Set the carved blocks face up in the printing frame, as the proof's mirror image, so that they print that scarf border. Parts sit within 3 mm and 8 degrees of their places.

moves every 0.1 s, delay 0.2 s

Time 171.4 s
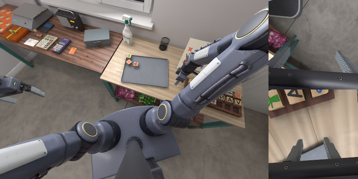C564 R575660344500600500443500418049e571536302 L381606293500600500403500477110e426529232 E486566

R443500533501505501500
R442500534500505501500
R442500534500506501500
R442500533500506500500
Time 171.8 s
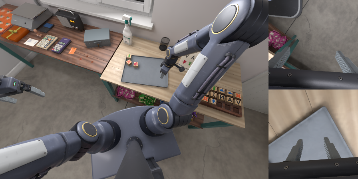C564 R555661356500600500437500422049e564537311 L381606293500600500403500477110e426529232 E486566

R442500533501505500500
R441500534501505501500
R442500534500506501500
R442500534500506501500
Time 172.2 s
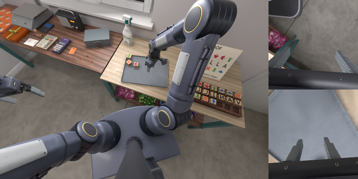C564 R529661373500600500431500428049e547543324 L381607293500600500403500477110e427529231 E486566

R443500533501505500500
R444501532501505500500
R450504529500505500500
R460507524500504501500
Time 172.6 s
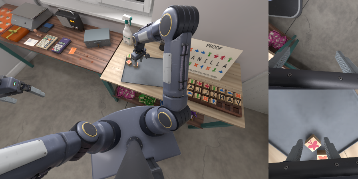C564 R508661385500600500426500433049e536550331 L381607293500600500403500477110e427529231 E486566

R472510517501503501500
R483511510
R492507504
hold
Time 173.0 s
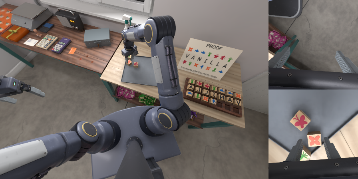C564 R492665395500600500422500437049e523562338 L381607292500600500403500477110e427529231 E486566

R501499500
R501500500500500500500
R501500500
hold
hold
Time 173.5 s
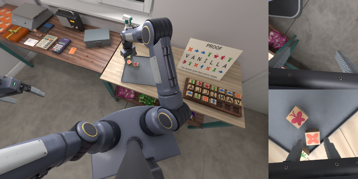C564 R491666395500600500422500437049e523563339 L381607292500600500403500477110e427529231 E486566

hold
R502499499
hold
R502499499
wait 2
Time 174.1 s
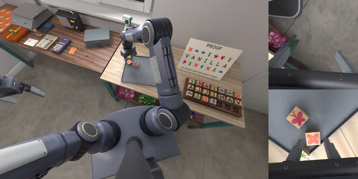C564 R492666395500600500422500437049e523563339 L381607293500600500403500477110e427529231 E486566

hold
R501510499
R500519499
R500518499
R500509500500500500482
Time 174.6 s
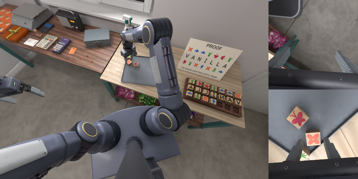C564 R492669395500600500422500437049e522565340 L381607293500600500403500477110e427529231 E486566

R501503500
hold
hold
hold
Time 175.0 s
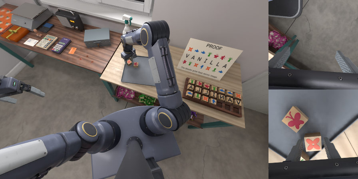C564 R492673395500600500422500437049e522566341 L381607292500600500403500477110e427529231 E486566

hold
R500497499
R500488499500500500493
R501478499
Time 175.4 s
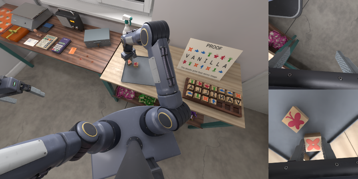C564 R492673395500600500422500437036e522566341 L381607292500600500403500477110e427529231 E486566

R502472499
R505472497
R514477492500502500500
R525483486500505500500e514477486
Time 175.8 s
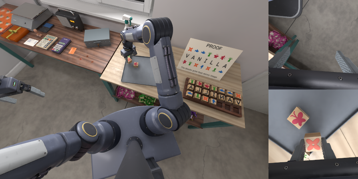C564 R492664395500600500422500437036e523562339 L381607292500600500403500477110e427529231 E486566

R537492478500508500500e519476484
R546497473500510500500e524475483
R553499469500510500500e529476482
R556499469500510500500e530478481
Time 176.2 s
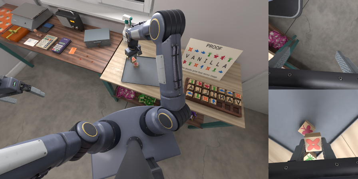C564 R506659387500600500416500445036e531551331 L381607292500600500403500477110e427529231 E486566

R557500467500510500500e530480480
R557499467500511500500
R558499467499511500500
R558499467499511500500
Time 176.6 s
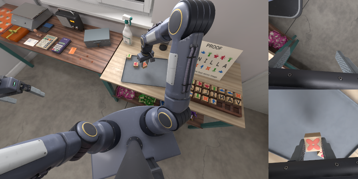C564 R525659375500600501410500456036e541544325 L381606293500600500403500477110e427529231 E486566

R556500467500510500500
R557499467500510499500
R558499467500510499500
R558499467499511500500
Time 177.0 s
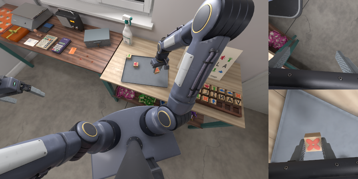C564 R551659360500600500404500472036e556537313 L381607293500600500403500477110e426529231 E486566

R558500466500511500500
R558500466500511500500
R556500467500510499500
R556499468500510499500
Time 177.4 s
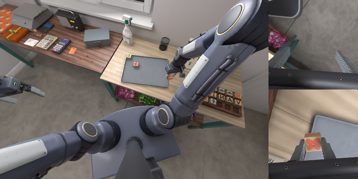C564 R571659348499600500401500485036e564535306 L381607293500600500403500477110e426529232 E486566

R557499467500510500500
R557499467499511500500
R557500467499511500500
R556500467500510499500
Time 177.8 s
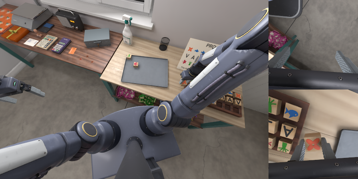C564 R594659334499600501400499499036e572534298 L381607293500600500403500477110e426529232 E486566

R557499467500510499500
R557499467500510499500
R557500467500511500500
R556500467500510500500
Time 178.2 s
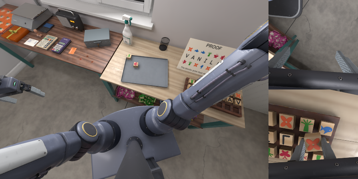C564 R617659320500600500401500514036e577536296 L381606293500600500403500477110e426529232 E486566

R557499467500510500500
R555500468500510499500
R547502473500509499500
R536505479500508499500
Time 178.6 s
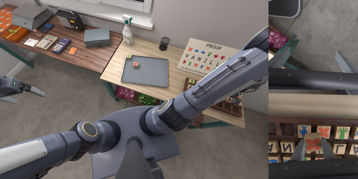C564 R642659305499600500405499530036e589544300 L381606293500600500403500477110e426529232 E486566

R525507485500506500500
R515508491
R507505496500501499500
hold
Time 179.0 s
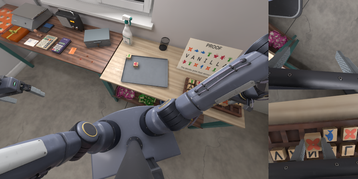C564 R653661298499600500408499538036e595549301 L381606293500600500403500477110e426529232 E486566

hold
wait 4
R498499500
hold
hold
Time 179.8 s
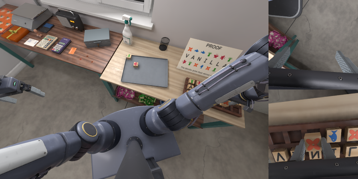C564 R654662298500600500408500539036e597551301 L381606293500600500403500477110e426529232 E486566

hold
R500507499
R500513499500500501500
R500515499
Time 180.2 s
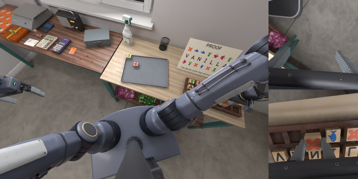C564 R654662298500600500408500539036e596550301 L381606293500600500403500477110e426529232 E486566

R500511499500500500500
R499509500
R499508500
R499506499
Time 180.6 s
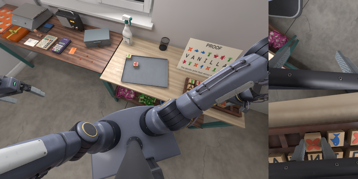C564 R654668298500600500408500539036e599554302 L381606293500600500403500477110e426529232 E486566

R500504499500500500510
R500501499500500500506
R500500500
hold
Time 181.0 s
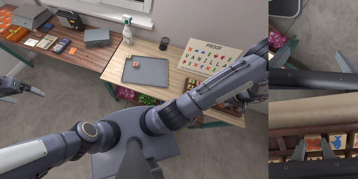C564 R654671298500600500408500539036e600555302 L381606293500600500403500477110e426529232 E486566

R500498500
R500489499
R499480500
R495476502
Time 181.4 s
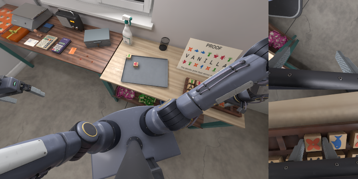C564 R654670298500600500408500539042e600555303 L381606293500600500403500477110e426529232 E486566

R489478506500498500507
R478484514500494500500
R466490522500491500500
R455495530500487500500
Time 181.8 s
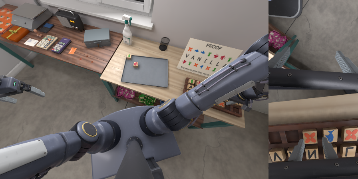C564 R650661300500600500407500535042e594548301 L381606293500600500403500477110e426529232 E486566

R448498534500485500500
R446500536500484500500
R444500537500484500500
R446500536500484501500
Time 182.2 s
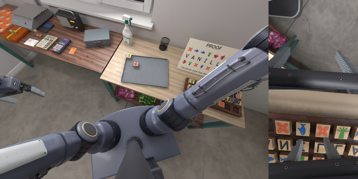C564 R633660312500600500402500519049e586542300 L381606293500600500403500477110e426529232 E486566

R444500537500484501500
R445500537500484500500e482494506
R445500536500484500500
R445500536500483501500
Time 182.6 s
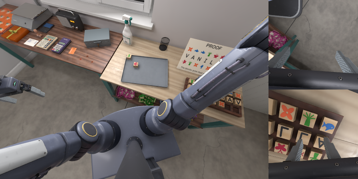C564 R611660328500600500400500497049e578537299 L381606293500600500403500477110e426529232 E486566

R446500536500484501500
R446500536501484500500
R445500536501484500500
R445500536500484501500
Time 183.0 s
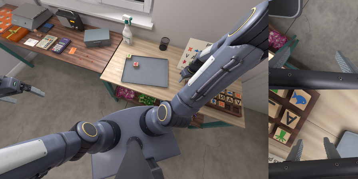C564 R589660343500600499404500474049e571536304 L381606293500600500403500477110e426529232 E486566

R445500537500484501500
R446500536500484500500
R445500536501484500500
R445500536501484500500
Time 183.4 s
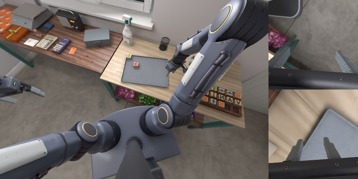C564 R568661359500600499412500453049e564538312 L381607293500600500403500477110e426529231 E486566

R446500536500484501500
R446500536500484501500
R446500536501484501500
R447500535501484500500e470518522
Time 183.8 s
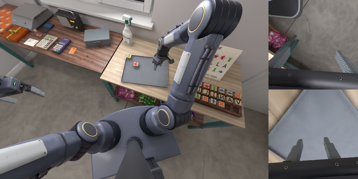C564 R543661376500600499427500431049e552544325 L381607293500600500403500477110e426529231 E486566

R445500537501483500500e468522523
R445500537500483500500
R446500536500484501500
R446500536501484501500
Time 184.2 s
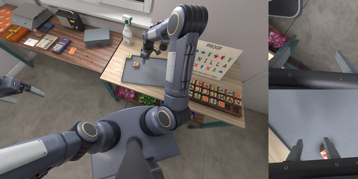C564 R521661392500600499445500416049e540553334 L381606293500600500403500477110e427529231 E486566

R448501535501485500500
R454503531501486500500
R463506525501488500500
R474509518501491501500
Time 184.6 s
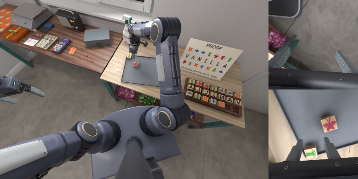C564 R502662405500600499462500407049e531563341 L381606292500600500403500477110e427529231 E486566

R483511511500494501500
R493508505
R498503502
hold
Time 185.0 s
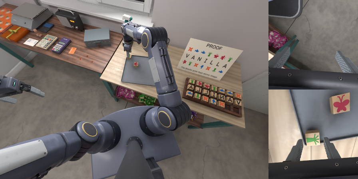C564 R492666412500600499473499404049e524575346 L381606292500600500403500477110e427529231 E486566

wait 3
R501499499
hold
R501499499
R501499499
hold
hold
R501510499
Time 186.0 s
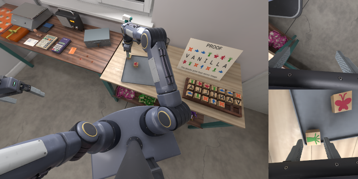C564 R492666412500600500473500404049e523577347 L381606292500600500403500477110e427529231 E486566

R501519499
R501520499
R501509500501500500482
R501502499
hold
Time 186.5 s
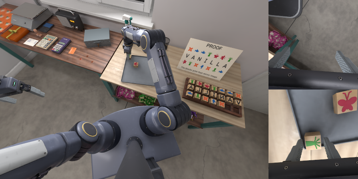C564 R492672412500600499473499404049e523579348 L381606292500600500403500477110e427529231 E486566

hold
hold
hold
R501498500500500500493
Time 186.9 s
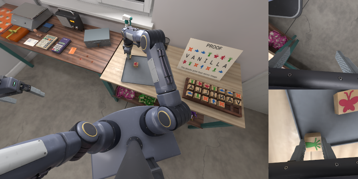C564 R492672412500600500473500404036e523579348 L381606292500600500403500477110e427529231 E486566

R501489499
R501479499
R502471498
R504470497500501500500
R513477490500506500500
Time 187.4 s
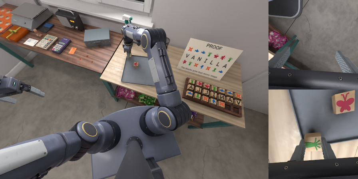C564 R492667412500600500473500404036e523577347 L381606292500600500403500477110e427529231 E486566

R525484483500513500500
R538492476500521500500
R547496470500527500500
R553499465499529500500
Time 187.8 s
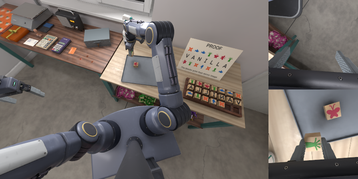C564 R499659407500600501462501408036e527568343 L381606292500600500403500477110e427529231 E486566

R556499463499530500500
R558499462499530500500
R559499461500530500500
R558500462500529500500e521477476
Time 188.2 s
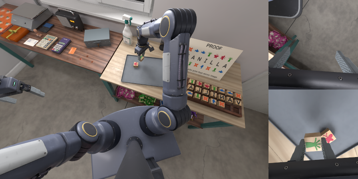C564 R520659393500600500428500431036e537554335 L381606292500600500403500477110e427529231 E486566

R557500462499529500500
R557499462499530500500
R557499463500530500500
R557499462500530500500
